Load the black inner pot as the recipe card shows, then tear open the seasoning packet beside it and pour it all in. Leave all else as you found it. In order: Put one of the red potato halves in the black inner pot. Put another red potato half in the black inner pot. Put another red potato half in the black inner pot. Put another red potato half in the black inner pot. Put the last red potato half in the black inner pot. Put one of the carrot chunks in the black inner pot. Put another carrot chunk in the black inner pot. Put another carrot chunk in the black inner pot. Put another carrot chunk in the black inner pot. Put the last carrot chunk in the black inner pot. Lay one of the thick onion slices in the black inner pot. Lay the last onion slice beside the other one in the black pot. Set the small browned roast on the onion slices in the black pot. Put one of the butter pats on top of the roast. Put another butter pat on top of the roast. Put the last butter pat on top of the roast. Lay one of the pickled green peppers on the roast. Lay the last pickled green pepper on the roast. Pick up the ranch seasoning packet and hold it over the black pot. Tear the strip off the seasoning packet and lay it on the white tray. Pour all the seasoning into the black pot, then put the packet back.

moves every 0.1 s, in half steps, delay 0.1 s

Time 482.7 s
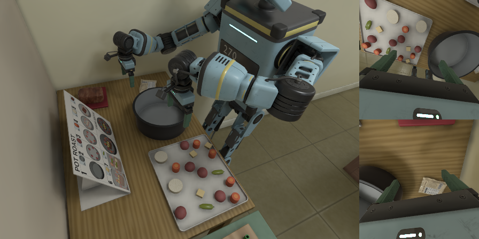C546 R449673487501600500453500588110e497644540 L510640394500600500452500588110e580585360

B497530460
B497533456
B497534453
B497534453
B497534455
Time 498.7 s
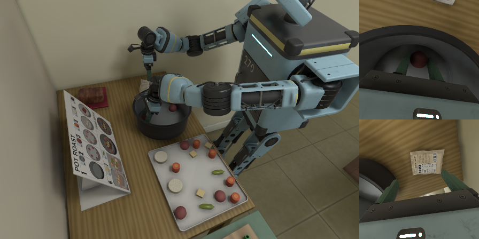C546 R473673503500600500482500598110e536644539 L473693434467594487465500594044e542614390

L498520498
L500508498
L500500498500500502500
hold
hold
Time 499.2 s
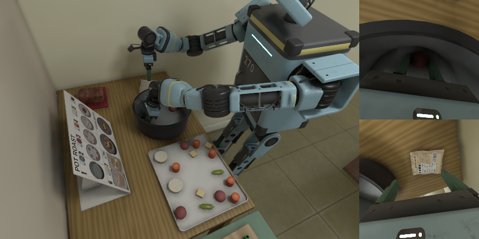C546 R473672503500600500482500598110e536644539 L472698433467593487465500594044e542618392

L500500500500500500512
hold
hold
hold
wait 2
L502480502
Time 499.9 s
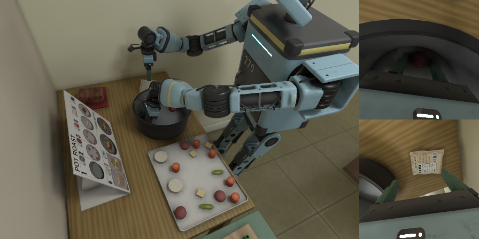C546 R473672503500600500482500598110e536644539 L472698433466593488465500594056e542617391

L508454503500500498500
L519424506501500494500
L531406509505500489503e492436465
L543394489506500483500e496426446
L552396464506500479500
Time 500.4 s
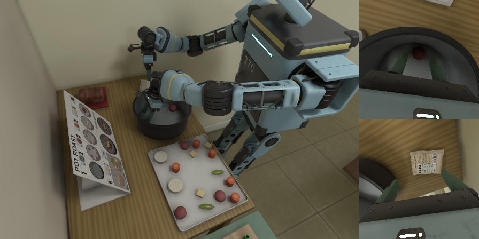C546 R473672503500600500482500598110e536644539 L476683434470595489465500594059e541608386

L552426426508500477500
L547460394508502479500
L543484375506500479500e536486387
L540494371506500481500e543490395
L538500371506500481500e548498402
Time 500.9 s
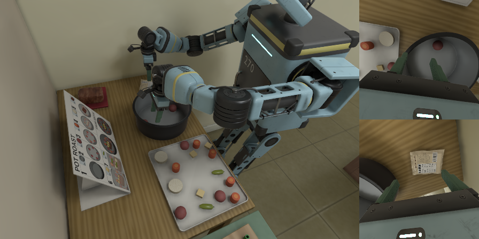C546 R473673503500600500482500598110e536644539 L488667417485599495466500594059e546597360

L538504371506500481500e551504410
L538502371506500481500e552504420
L539500373506500481500e553504430
L539500373506500481500e552504438
L539504373506500481500e551506446
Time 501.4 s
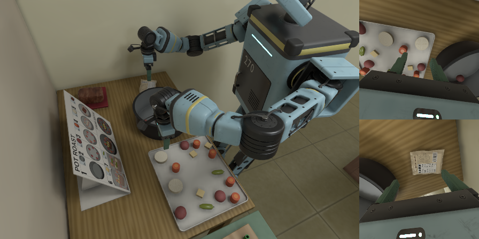C546 R473672503500600500482500598110e536644539 L499666380503600502466500594059e560597337

L539512375506500481500e545508455
L537518375506500481500
L539532379506500479500
L538542385506500481500
L535556400504502481500
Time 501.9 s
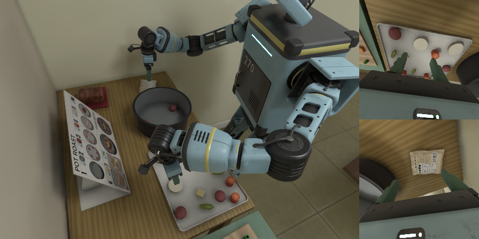C546 R473673503500600500482500598110e536644539 L510671346521597508466499594059e571601325

L531562416504502483500
L522552445503500488500
L513538468501500492500e489516511
L506520485
L501508494
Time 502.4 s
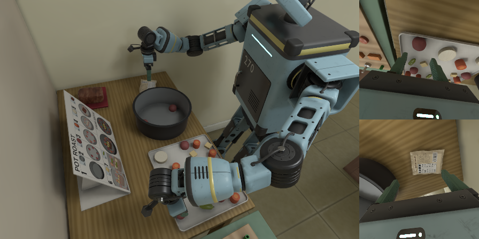C546 R473672503500600500482500598110e536644539 L517684327534593512466500594059e571609326

hold
hold
hold
L498514500
L498530500500500500497
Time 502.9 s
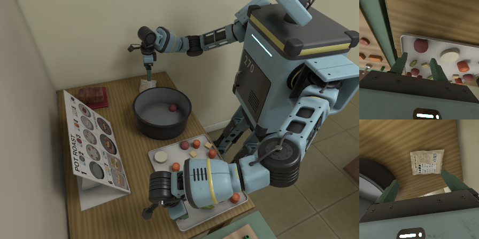C546 R473672503500600500482500598110e536644539 L517685326534593512466500594059e571609326

L500546500
L500550498500500500497
L500544500
L500532500500500500497
L500518500
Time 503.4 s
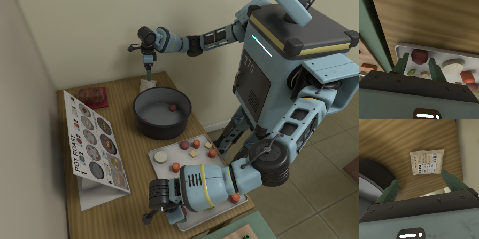C546 R473672503500600500482500598110e536644539 L517697326534593512467500594050e569615330

L500506500500500500497
hold
L500500500500500500497
hold
L500502500500500500497
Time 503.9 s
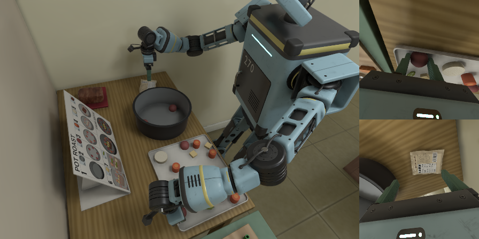C546 R473672503500600500482500598110e536644539 L517698326534593512467500594044e568617331

L500498500
L500480498
L500456498
L500424504500504502500e516452476
L500402514500508502500e518440476
L496392539500512502500e516440480
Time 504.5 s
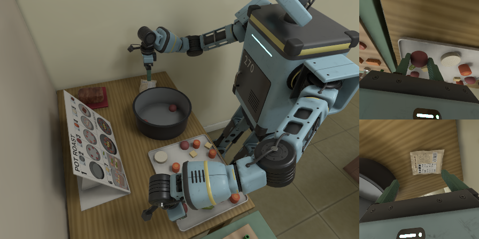C546 R473672503500600500482500598110e536644539 L517689326534593512468500595043e570611328

L495400567500514500500e507450487
L492422593500514502500e496462498
L492446612500516504500e485474512
L491470624500516504500e474484523
L492488630500514504500e463494532
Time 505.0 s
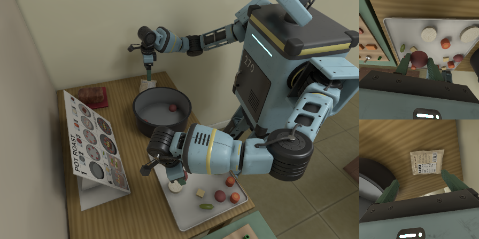C546 R473672503500600500482500598110e536644539 L515665349532595506482499598043e571599326

L490500630500514504500e456500539
L490498630500514504500e453498547
L492500630500512504500e450500556
L492500630500512504500e450502562
L492500630500514504500e449502570
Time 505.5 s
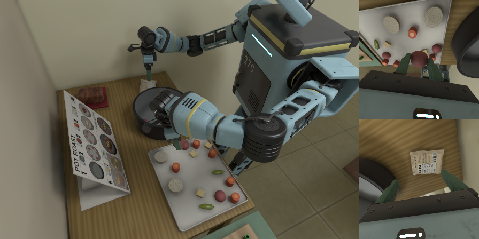C546 R473672503500600500482500598110e536644539 L513665384529596502494500600043e560598337

L490502630500514504500e450502578
L490500630501514506500e453502586
L490500630501514506500e458504591
L494508627500512504500e462508599
L499522623500512500500e469516602
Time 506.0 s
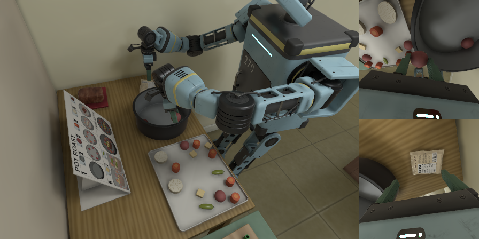C546 R473672503500600500482500598110e536644539 L510665419525597498507500600043e546599359

L511548599500512496500
L522574570499510494500
L530592533499506490500
L533596508501504488500
L528586495499502490500
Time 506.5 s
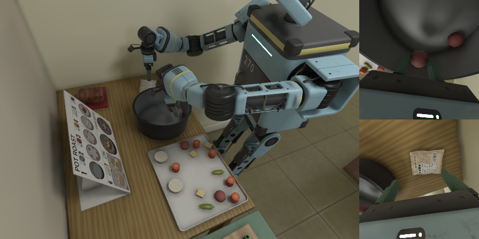C546 R473672503500600500482500598110e536644539 L515682438531595495516500599043e541609380

L522568496499502492500e507536511
L514550497
L508538497
L504522498
hold
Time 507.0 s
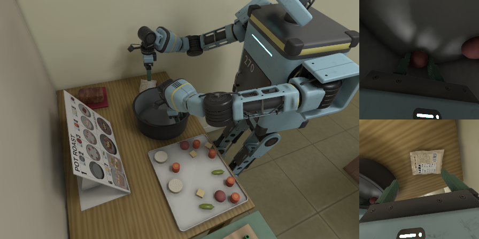C546 R473672503500600500482500598110e536644539 L519698437535593494517500599043e543619383

L500498500
hold
L500500500500500500513
hold
hold
hold
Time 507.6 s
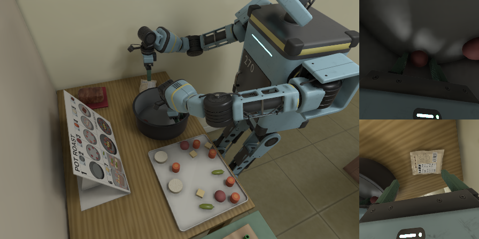C546 R473672503500600500482500598110e536644539 L519698437535593494517500599056e543620383

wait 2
L496480500
L492458503
L480432504501500506500
L472414503501500512503e490442485
L471398491502500514500e493430471
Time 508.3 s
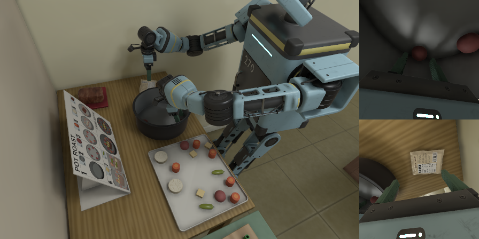C546 R473672503500600500482500598110e536644539 L517690437534594494517500599056e542615382

L479396472503500512500e501432452
L503418437503502508500e514446420
L530448404e527462396
L547480390500500498500e536480389
L554494386500500496500e545488393
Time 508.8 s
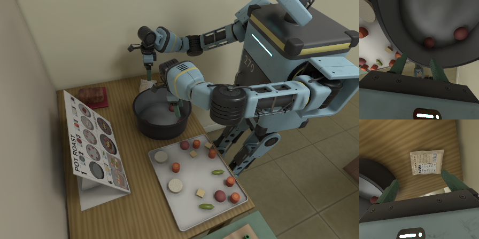C546 R473672503500600500482500598110e536644539 L516667425524597496518500598059e544600365

L558502387497502494500e551494398
L556500387497502492500e558494403
L556502385e567496408
L556500385499500494500e573496412
L556500387499500494500e580496419
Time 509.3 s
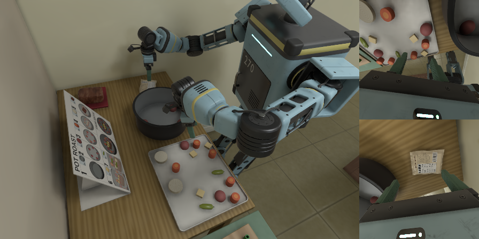C546 R473673503500600500482500598110e536644539 L529666398528596495518500598059e559597337

L558506387497502492500e581502429
L554510390497502494500e586502436
L552522390497500494500e586508442
L551536392499500494500e583512451
L547546398500502496500
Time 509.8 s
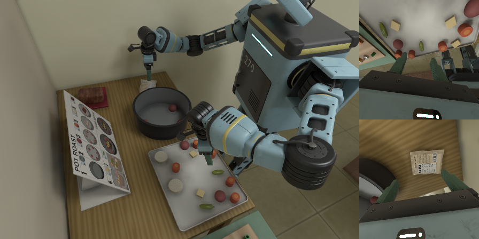C546 R473672503500600500482500598110e536644539 L546669365533594494519500598059e582597318

L541554411498502498500
L533560430
L521552453
L511536471500500498500
L502518486
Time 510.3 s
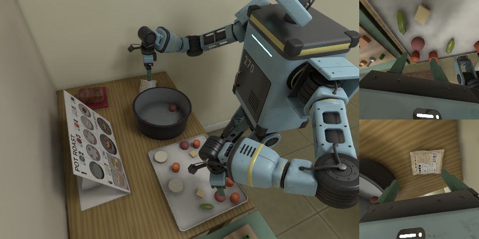C546 R473672503500600500482500598110e536644539 L556683344535594493520500598059e598602311

L502508496
hold
hold
hold
L500514502
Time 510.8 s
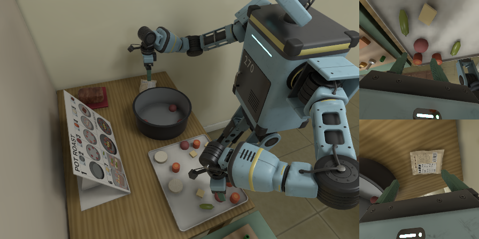C546 R473672503500600500482500598110e536644539 L557685342535593493520500598059e598603311

L500530502500500500497
L500544502
L500550502500500502497
L500544500
L500532500500502500497e487506505
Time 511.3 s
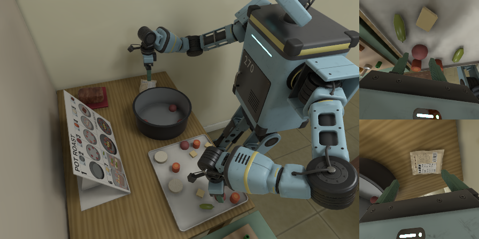C546 R473673503500600500482500598110e536644539 L557694342535593493520500598053e596607312

L500516500
L500504500500500500497
hold
L500500500500500500497
hold
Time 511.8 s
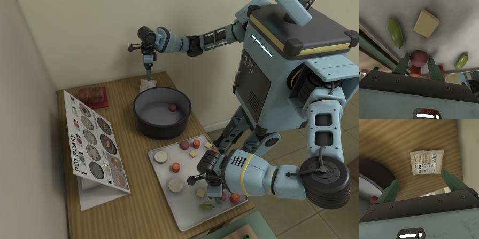C546 R473672503500600500482500598110e536644539 L557698342535593493520500598047e594607313

L500500500500500500497
L500496500
L500478500
L498456500500502500500
L496424504500512500500
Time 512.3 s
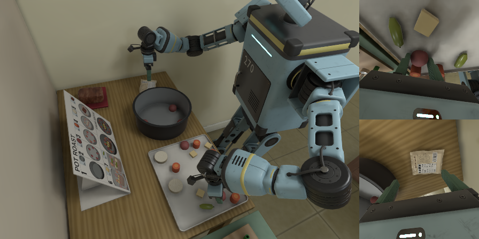C546 R473673503500600500482500598110e536644539 L557696342535593493520500598044e595607312

L491400511500522502500
L475394533502532502500
L460402555504542502500e458462517
L442424581504546504500e429464530
L432448596507546505500e410474544
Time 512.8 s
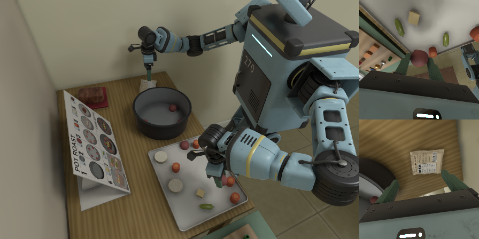C546 R473672503500600500482500598110e536644539 L552672349531594487543499590044e594599312

L429476606508544503500e400488557
L425490609509540505500e400494565
L423498611509540507500e405498575
L424502613509540505500
L423500611509538507500
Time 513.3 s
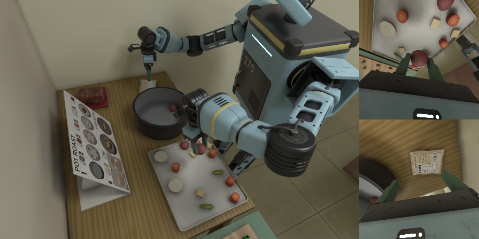C546 R473672503500600500482500598110e536644539 L534665374521596483572497569044e568595328

L425502611509538507500
L425502611509540507500e436504593
L425502611509540507500e442502599
L423506611507540505500
L427516602505540506500
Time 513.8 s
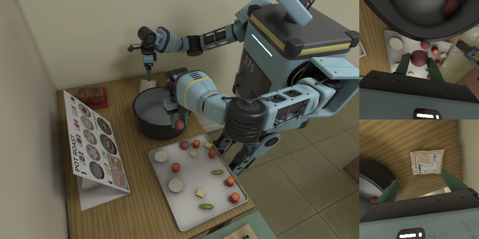C546 R473672503500600500482500598110e536644539 L512665407508598485594497534044e549596353

L436546577496536504500
L448576544486532503500
L470598505478522502500
L487600477476512501500e497544547
L499590468478506500500
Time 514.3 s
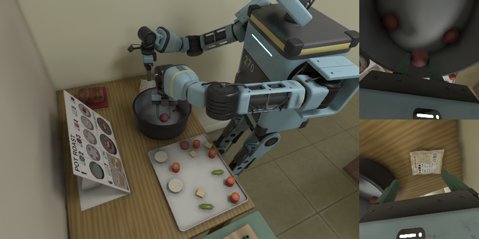C546 R473673503500600500482500598110e536644539 L497679424501597476600500504044e542606378

L501570472484504502500
L500552482
L501538490496502500500
L501522494
hold
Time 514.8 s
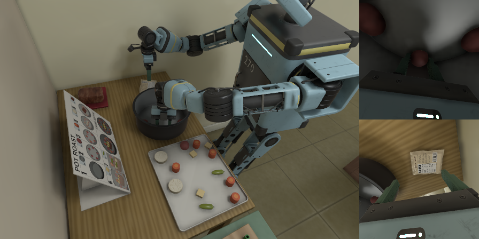C546 R473672503500600500482500598110e536644539 L497696418500594465600500501044e542615384

hold
hold
L500500500500498500512
hold
L500500500
hold
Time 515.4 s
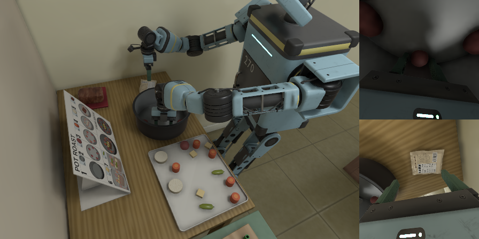C546 R473673503500600500482500598110e536644539 L497698418500593464600500501056e542616384

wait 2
L500478504502500500500
L499454508504500500500
L496424521514500500500
L498406534526500501500e498444460
L501386542536498500500e501438452
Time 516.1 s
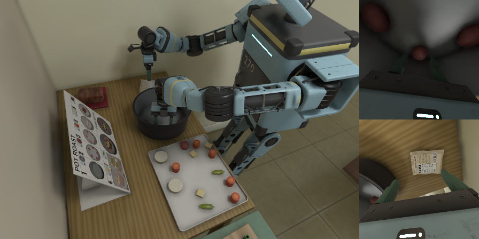C546 R473672503500600500482500598110e536644539 L497689420500595468600500501056e542611381

L510384539540498500497e508448443
L539414508538496500500e522466409
L571450472534496500500
L588480438532496499500
L588494418532498501500
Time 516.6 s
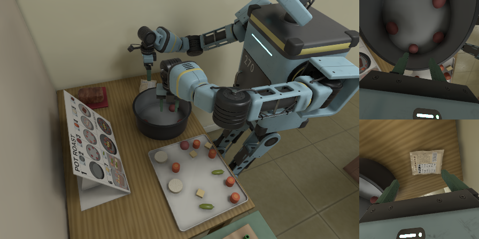C546 R473673503500600500482500598110e536644539 L505664424499600501600501503053e546599360

L571526412536498500500
L548554418542496499500
L530580442542496499500e592560418
L519590470536498500500e567558453
L513576489526498501500e542548477
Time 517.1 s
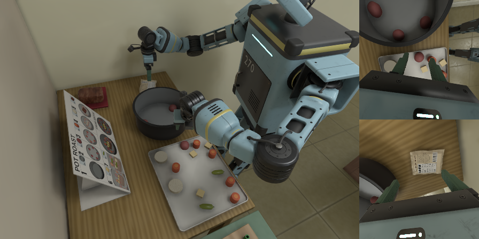C546 R473672503500600500482500598110e536644539 L521673405497594535600501506053e570610327

L508550495516498500500
L504524498508500501500
L502510498
L500502500
hold
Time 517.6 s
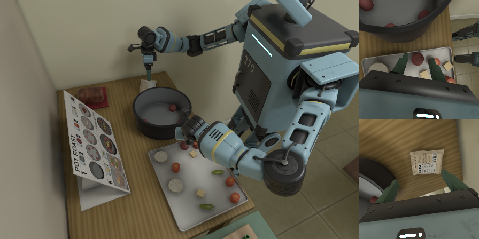C546 R473672503500600500482500598110e536644539 L523685403496587548600500507053e577617324

hold
hold
L500514502
L502530502
L502546502
L500550500500500500497
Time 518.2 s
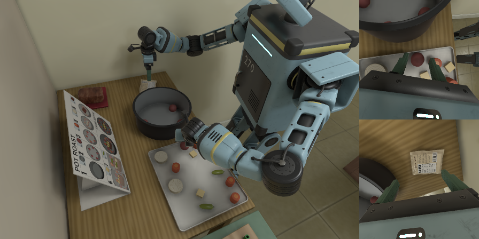C546 R473673503500600500482500598110e536644539 L523689403496588548600500507053e577619324

L500546500
L500532500500500500497
L500516500
L500506500500498500497
hold
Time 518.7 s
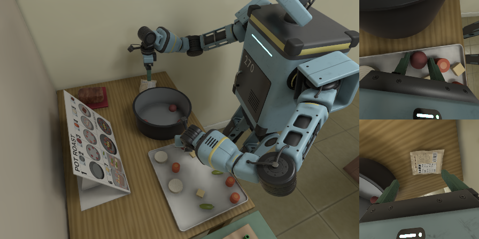C546 R473672503500600500482500598110e536644539 L523698403497587548600500507044e576624326

L502500500500500500497
hold
hold
L500480500
L498456500500498500500
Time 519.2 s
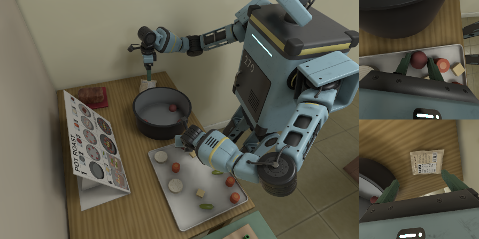C546 R473673503500600500482500598110e536644539 L523698403497587548600500507044e577624326

L496422500500496500500e502458486
L496398504500492500500e502448484
L492382515500488500500e497446488
L489382529500484500500e486450498
L478392555500482500500e462456518
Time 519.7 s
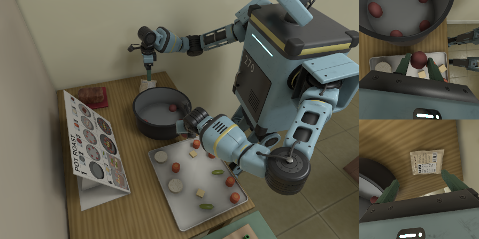C546 R473673503500600500482500598110e536644539 L522673405493587548599500515044e577614323

L466414580500480500500e440464543
L457452601500482500500e423480567
L446480614500482500500e417492585
L436500614502482498500e418502597
L423498607502480500500e427500602
